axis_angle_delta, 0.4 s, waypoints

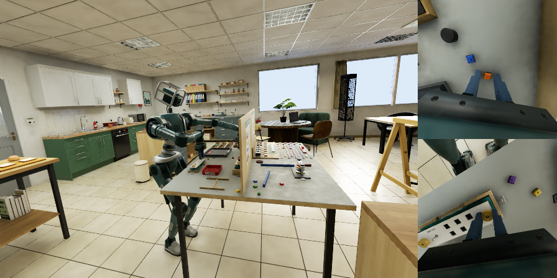R 308 -2 55, 0 0 -100, 5 100 0, 22. L 492 498 18, 0 0 -100, 96 -27 0, 30. Base. Camera 1080 -1284 492, -47 87 -19, 88 46 -7

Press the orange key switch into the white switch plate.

right position: 0.0 0.0 0.0; gripper: 3.4
left position: 0.0 0.0 0.0; gripper: 0.9
base: 0.0 0.0 0.0
